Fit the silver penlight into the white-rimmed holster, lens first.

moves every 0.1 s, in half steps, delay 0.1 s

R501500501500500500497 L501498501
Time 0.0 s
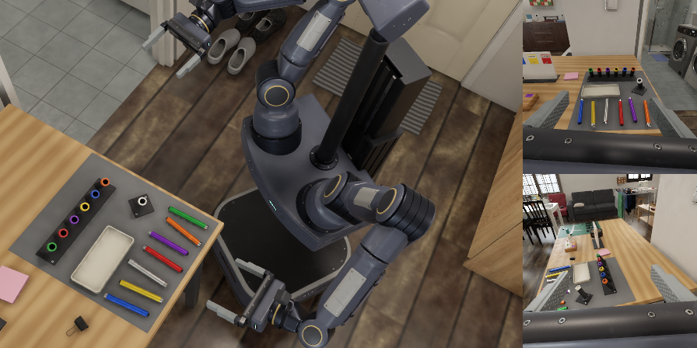C560 R469769477437524426423498564110e579728520 L514795345415521548551510586110e599730363

R501504493503498500500
R501508482507492501492
R501516467511488503500
R501524453517484503491
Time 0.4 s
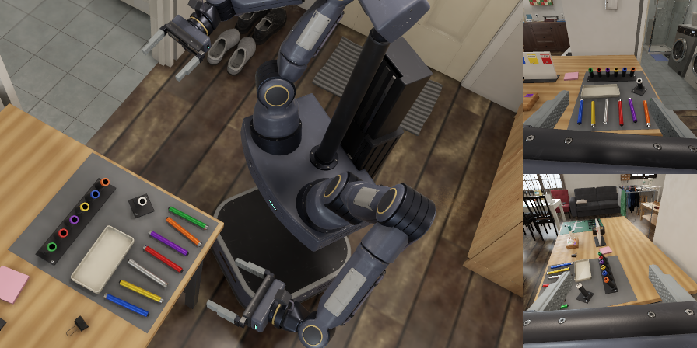C560 R469770475440526425421495561102e578728521 L514795345415521548551510586110e599730364

R500534439523478502500
R499538429524476504494
R499540424526474505500
R502542421527474504493
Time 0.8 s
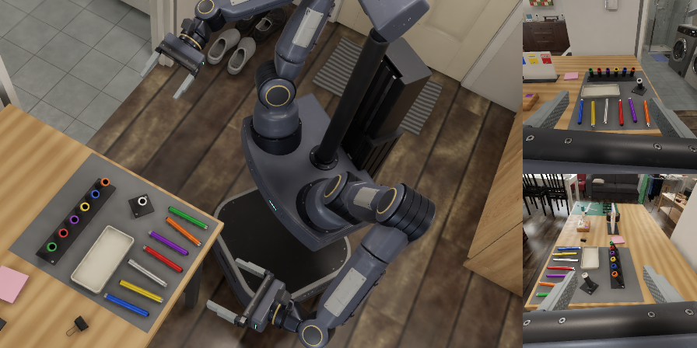C560 R468778461451538421413484547089e569725523 L514795345415521548551510586110e599730364

R501544418527474504500
R500544417527474504494
R499544418526474505500
R499546415524474504493
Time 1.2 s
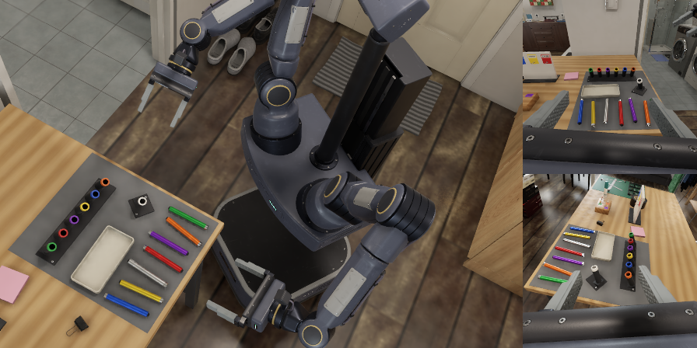C560 R468787443465553422406474524076e553723523 L514795345415521548551510586110e599730364

R500546417525476502500
R500548417527476504494
R499546418526474505500
R499546418526474505493
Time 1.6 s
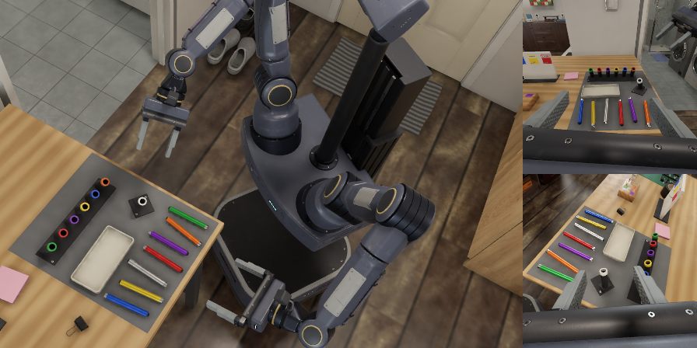C560 R468798425478566428405469501063e530724520 L514795345415521548551510586110e599730364

R500548419527474504500
R499546424526476505494
R497546425526476505500
R499546426527474504493
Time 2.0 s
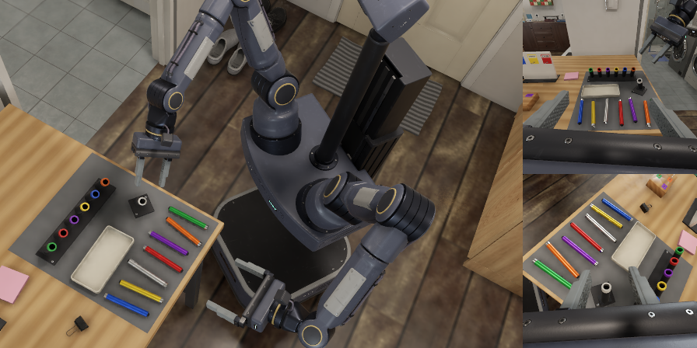C560 R467808407488578439408468477050e510728507 L514795345415521548551510586110e599730364

R499546429527474504500
R497546431526474505494
R498542436526476505500
R498542439526474505500
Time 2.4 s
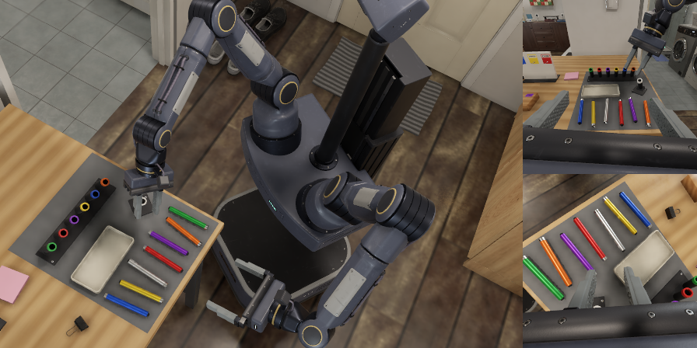C560 R466818391496589455416473454037e499734487 L514795345415521548551510586110e599730364

R498540445526474505500
R499540449526476505500
R499538452526474505500
R496536458524474504500
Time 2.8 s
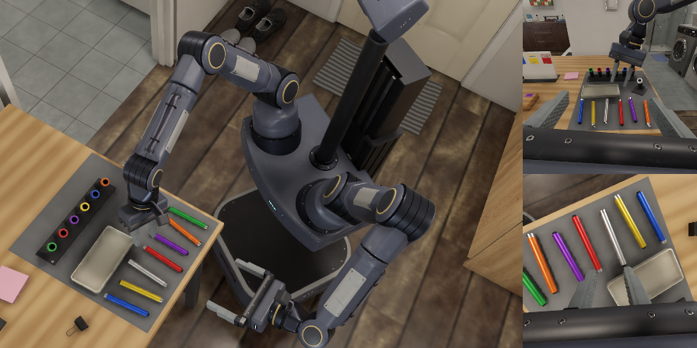C560 R466827379500596473427481434037e495744467 L514795345415521548551509586110e599730364

R497534463524474504500
R497534469526476505500
R498530476524476504500
R501524484521480504500
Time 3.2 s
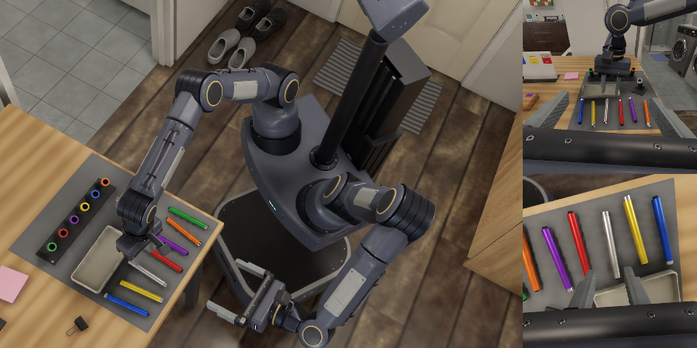C560 R465835371501600492441494419037e495756449 L514795345415521548551509586110e599730364

R498522490514486503500
R498526490
R498522493
hold
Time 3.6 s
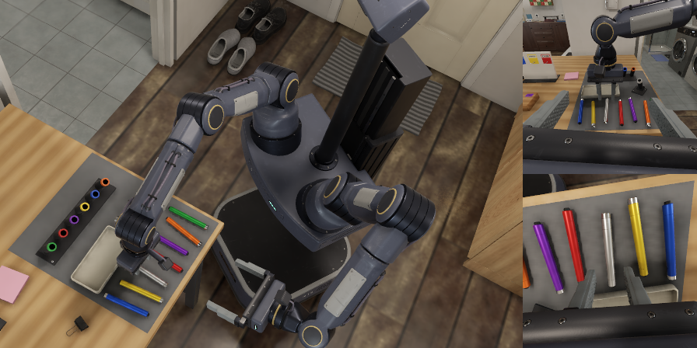C560 R465841368500600500449500414037e496766439 L514795345415521548551509586110e599730364

hold
hold
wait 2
R501498504
hold
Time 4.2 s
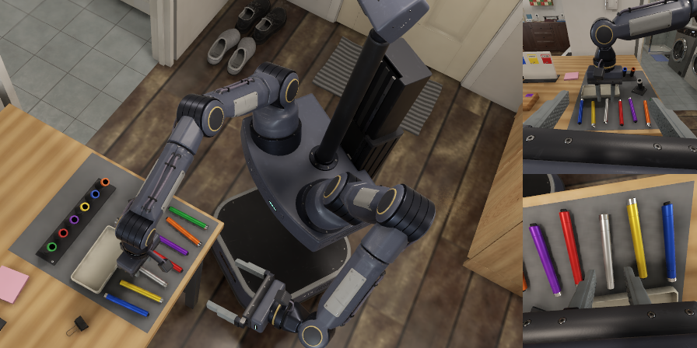C560 R465841368500600500448500414037e496767439 L514795345415521548551509586110e599730364

R500498506
R501498504
hold
hold
R500508503500500500495
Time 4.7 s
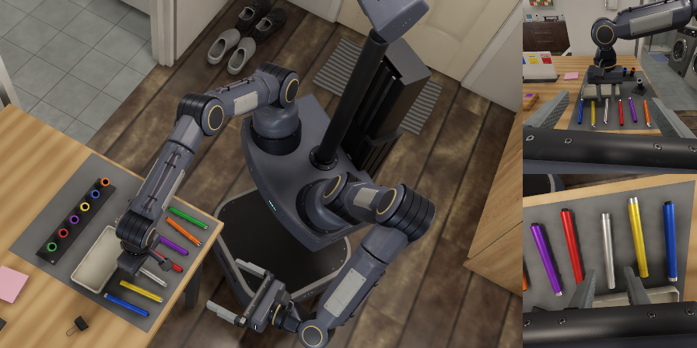C560 R465841368500600500448500414037e496767439 L514795345415521548551509586110e599730364

R501520504501502501490
R503532503
R503534500
R500532503
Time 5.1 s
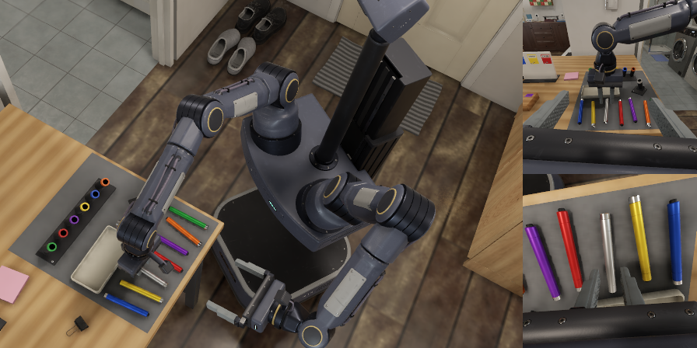C560 R465845368500600501448500415027e496768438 L514795345415521548551509586110e599730364

R501524504
R501516504
R501508501
hold
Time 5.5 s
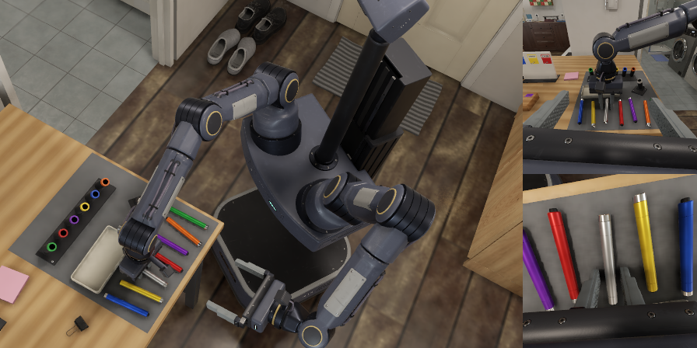C560 R465851369500600501448501415027e496770438 L514795345415521548551509586110e599730364

R500500503500500500473
hold
hold
hold
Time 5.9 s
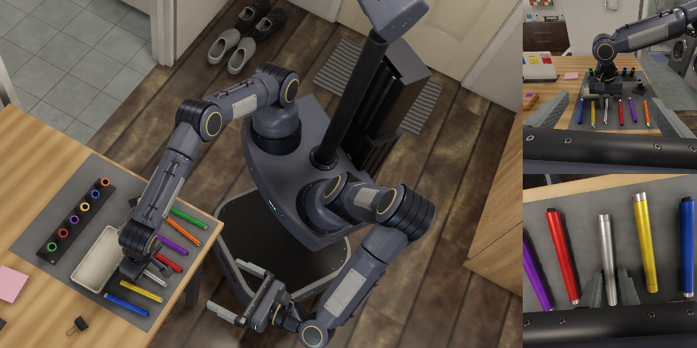C560 R465851368500600501448501415014e496770437 L514795345415521548551509586110e599730364

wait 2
R501498501
R501490501
R503478503
R500464503 L500498503
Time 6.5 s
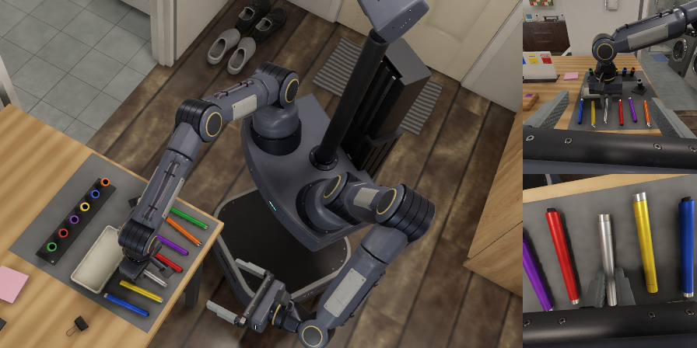C560 R465851368500600501448501415013e496771437 L514795345415521548551509586110e599730364

R500458503
R501470501
hold
hold
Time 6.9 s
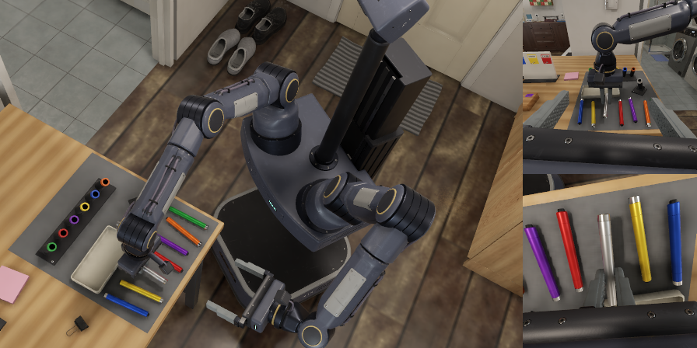C560 R465844368500600501448501415013e497768438 L514795345415521548551509586110e599730364

R500498503
hold
R500494500496492499500
R499490499493484499500
R499486499489478497500
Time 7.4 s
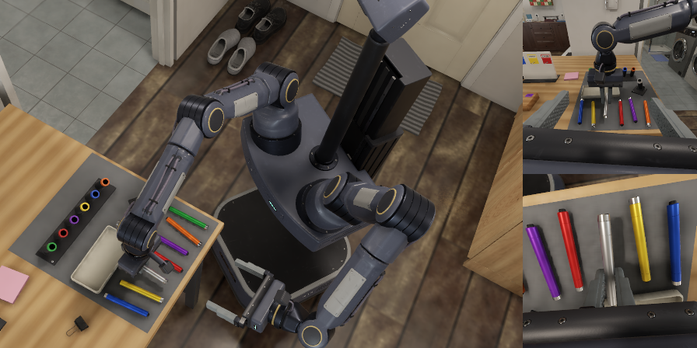C560 R465844368500600500450500414013e496767439 L514795345415521548551509586110e599730364

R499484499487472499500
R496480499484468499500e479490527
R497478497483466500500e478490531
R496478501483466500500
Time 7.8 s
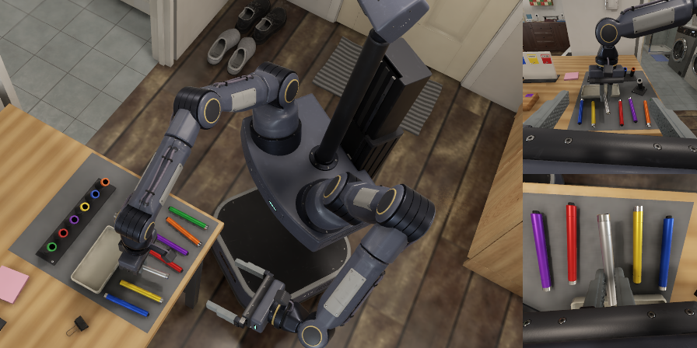C560 R465840367502600491468492406013e494765443 L514795345415521548551509586110e599730364

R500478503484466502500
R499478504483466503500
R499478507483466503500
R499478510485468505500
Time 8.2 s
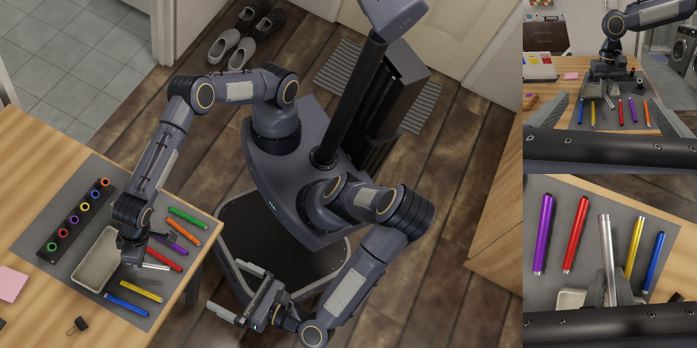C560 R464836367504598480492480402013e490761450 L514795345415521548551509586110e599730364

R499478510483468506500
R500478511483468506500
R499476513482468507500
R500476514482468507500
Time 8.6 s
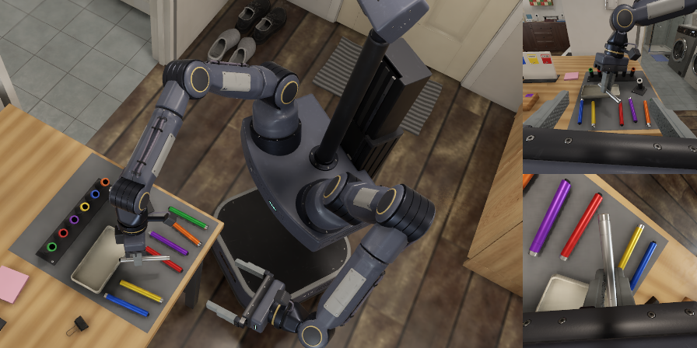C560 R464832369507595469517469407013e486758459 L514795345415521548551509586110e599730364

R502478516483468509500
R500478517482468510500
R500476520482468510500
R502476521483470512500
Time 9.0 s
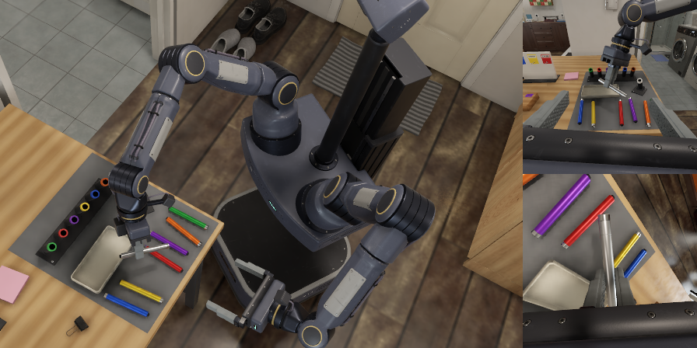C560 R463827371509591459541459419013e483756468 L514795345415521548551509586110e599730364

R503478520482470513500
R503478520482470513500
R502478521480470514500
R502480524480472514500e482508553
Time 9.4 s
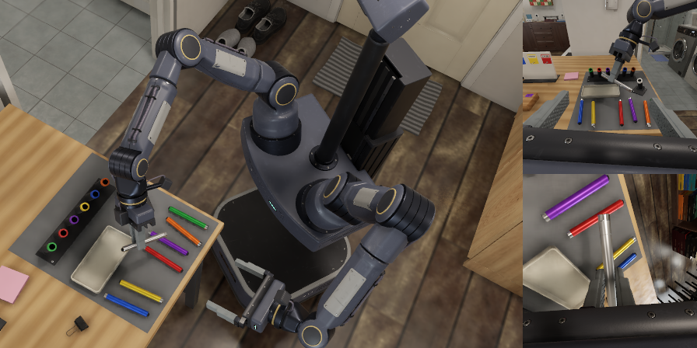C560 R464823375511586449562454436013e481755478 L514795345415521548551509586110e599730364

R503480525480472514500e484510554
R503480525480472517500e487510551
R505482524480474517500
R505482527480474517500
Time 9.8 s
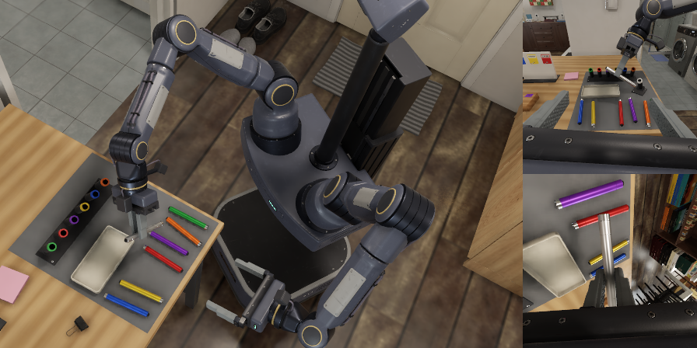C560 R464819380513579440578455457013e478756489 L514795345415521548551509586110e599730364

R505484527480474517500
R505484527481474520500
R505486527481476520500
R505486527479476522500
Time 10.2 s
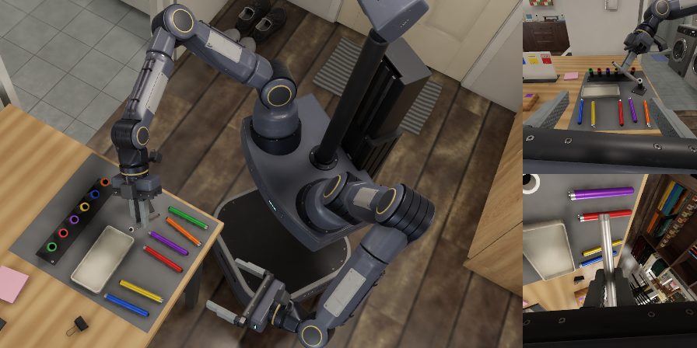C560 R465815385515572432590462480013e476759500 L514795345415521548551509586110e599730364

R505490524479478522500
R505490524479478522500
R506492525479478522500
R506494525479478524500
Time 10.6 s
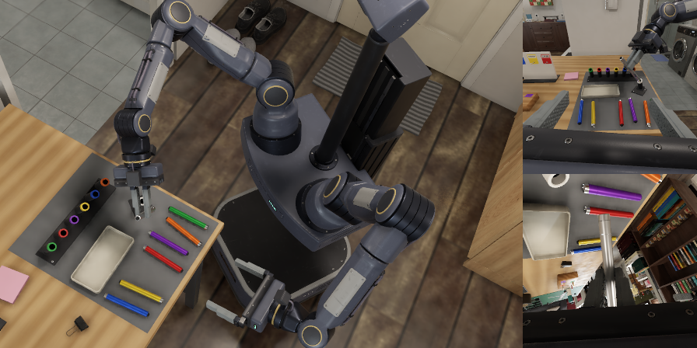C560 R465813390516563424597476501013e474764511 L514795345415521548551509586110e599730364

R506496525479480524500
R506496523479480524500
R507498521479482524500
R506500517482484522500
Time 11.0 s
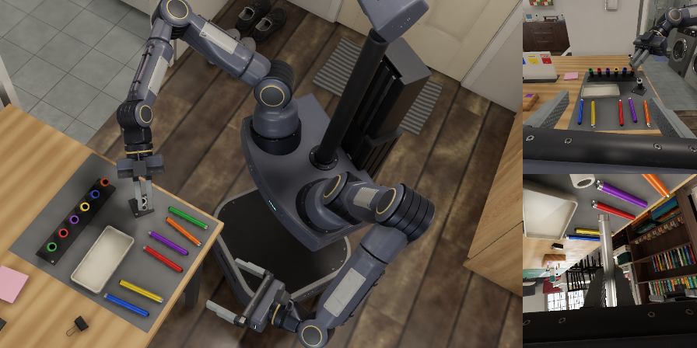C560 R466812396518554418598495518013e473772520 L514795345415521548551510586110e599730364

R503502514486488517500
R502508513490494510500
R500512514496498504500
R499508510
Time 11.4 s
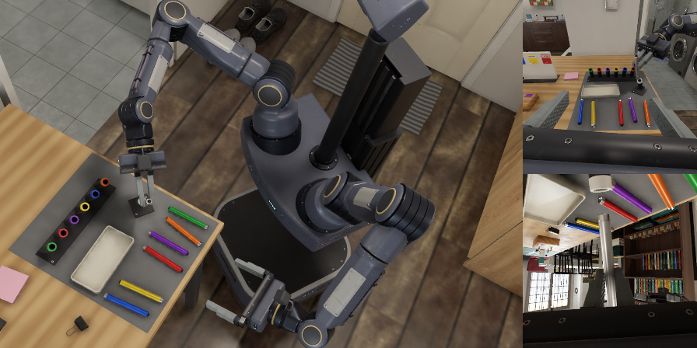C560 R467813399519547414596510526013e472781526 L514795345415521548551510586110e599730364

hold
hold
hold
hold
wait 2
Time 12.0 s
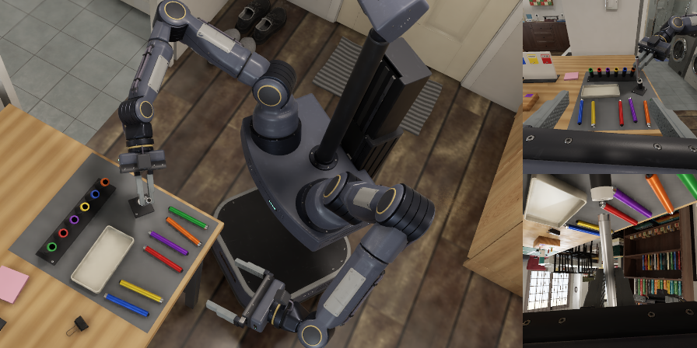C560 R466814400519547414596510526013e472782527 L514795345415521548551510586110e599730364

hold
R501502501501500501500
R501504501504500501500
R501504504509500503500
R500506506510500504500e501484493
R500506506509502503500
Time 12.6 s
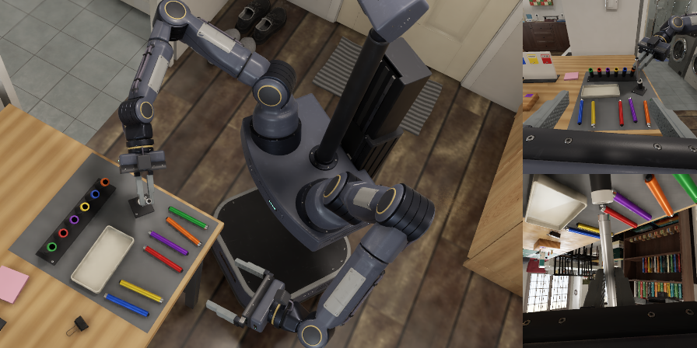C560 R466815400518550415596510527013e472780526 L514795345415521548551510586110e599730364

R499506504507502501500
hold
R501500501503500503500
R501498501501500501500
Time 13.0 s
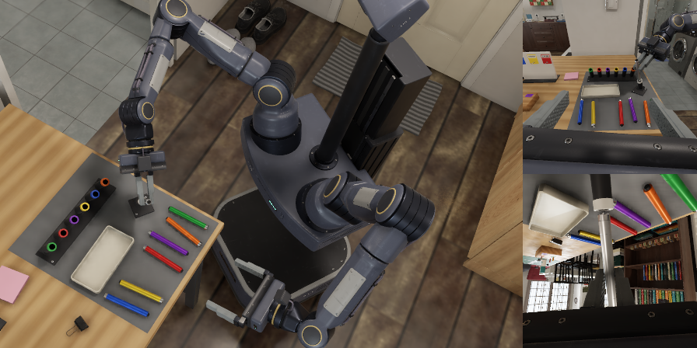C560 R466817401517555418596510526013e473777525 L514795345415521548551510586110e599730363

hold
hold
R500502503
R500504506
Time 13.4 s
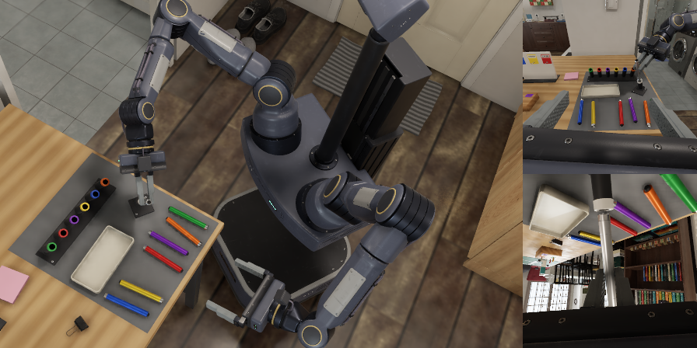C560 R466817401516555418596511526013e473776525 L514795345415521548551509586110e599730363

R499506507
R500506506
hold
R499504504
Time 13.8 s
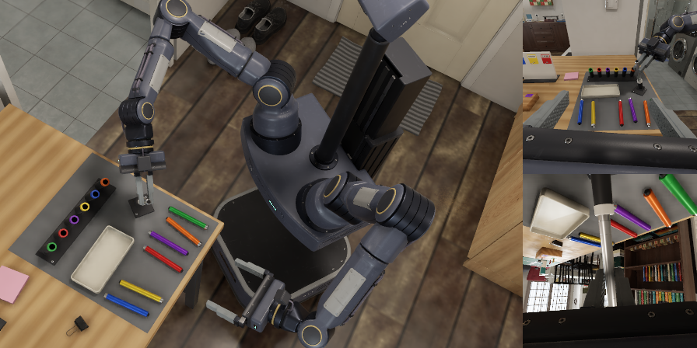C560 R466818401516555418596511526013e473777526 L514795345415521548551510586110e599730363

hold
R500500503
hold
hold
R500506506
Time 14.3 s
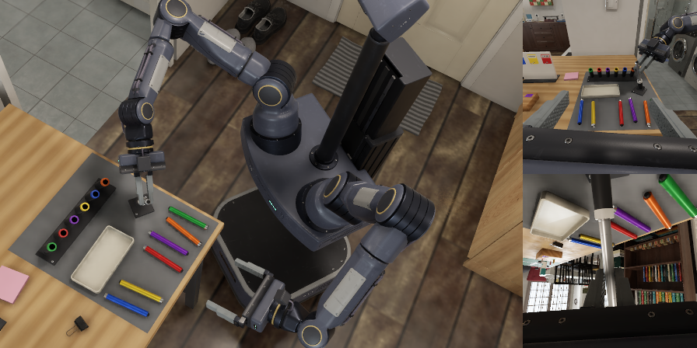C560 R466819402517555418596510526013e473778526 L514795345415521548551510586110e599730363

R497516511
R495524514
R493530516
R493530519
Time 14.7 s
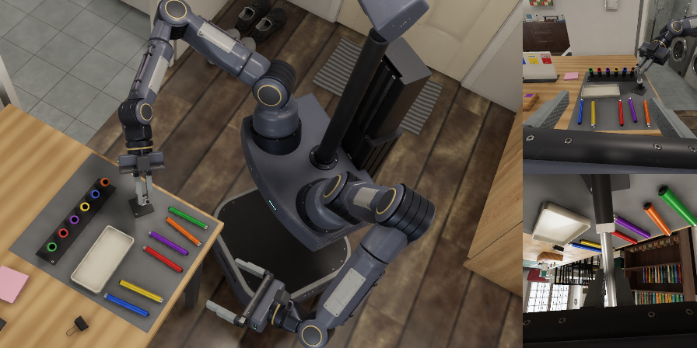C560 R465823404516555418596511526013e473780527 L514795345415521548551510586110e599730363

R493530519
R495526514
R496522513
R496514510
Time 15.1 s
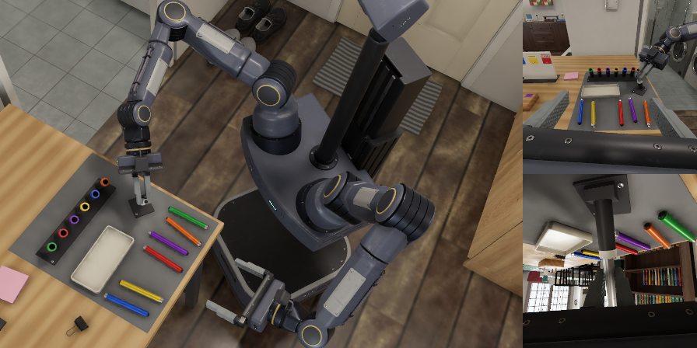C560 R463829407516555418596511526013e473784530 L514795345415521548551510586110e599730363

R499510507
hold
hold
R500502503500500500527
hold
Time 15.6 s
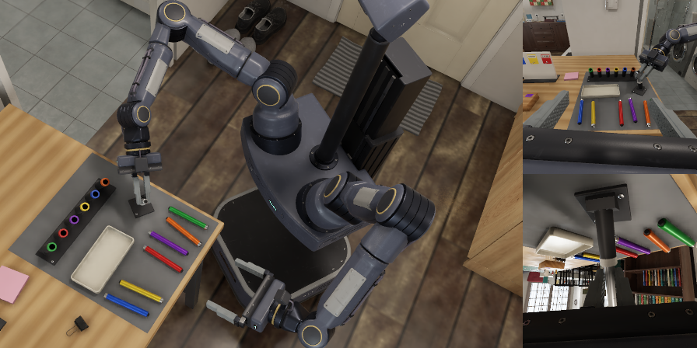C560 R463831408516555418596511527013e473786531 L514795345415521548551510586110e599730363

hold
hold
hold
hold
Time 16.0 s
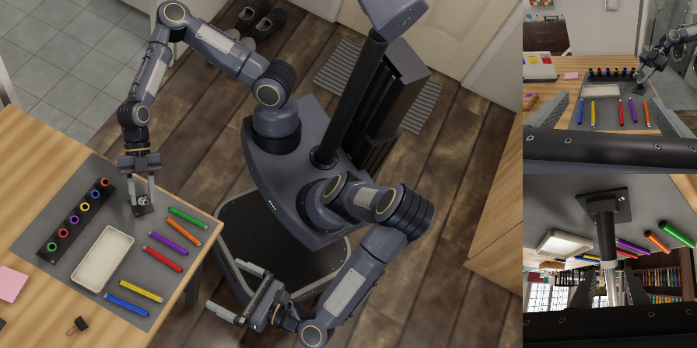C560 R462831408517555418596511527040e473787531 L514795345415521548551509586110e599730363

R500494508
R499484521
R495468537
R492452548
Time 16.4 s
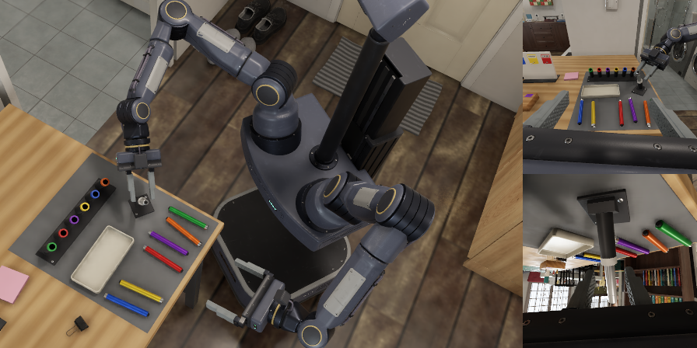C560 R462829411516555418596511526040e474786533 L514795345415521548551510586110e599730363

R491442555
R492436554
R494442544
R495456531e517492520
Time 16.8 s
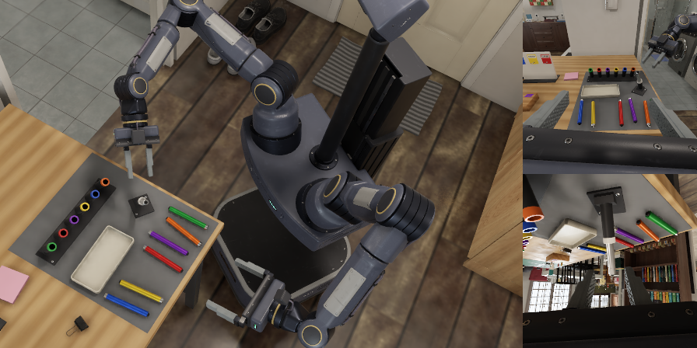C560 R460817422516555418596511526040e480781541 L514795345415521548551510586110e599730363

R496470521e510500513
hold
hold
hold
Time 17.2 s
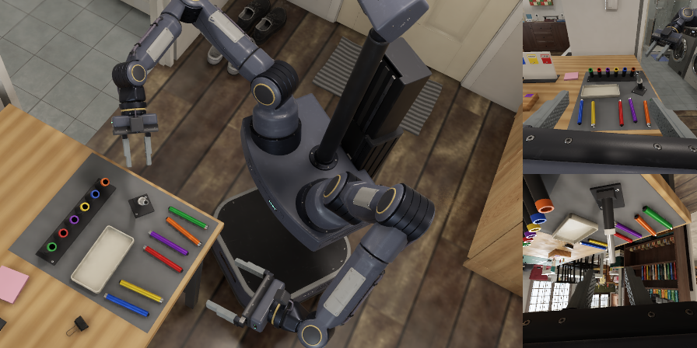C560 R459812426516555418596511526040e483780545 L514795345415521548551510586110e599730364

hold
hold
hold
hold
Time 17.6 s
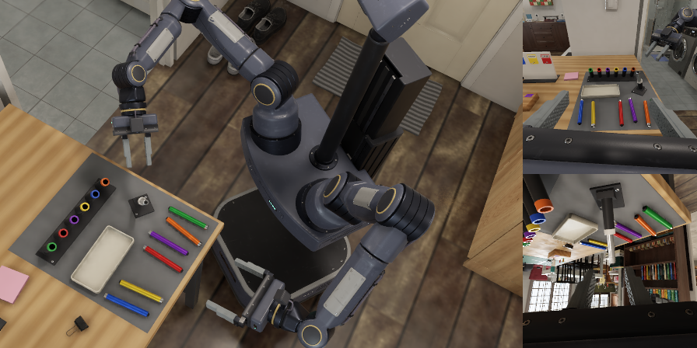C560 R459812425517555418596511527040e483780544 L514795345415521548551510586110e599730364

hold
hold
hold
hold
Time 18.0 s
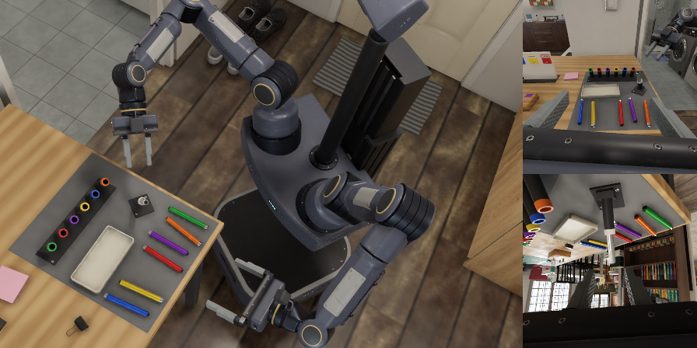C560 R459812425517555418596511527040e483780544 L514795345415521548551510586110e599730364

done
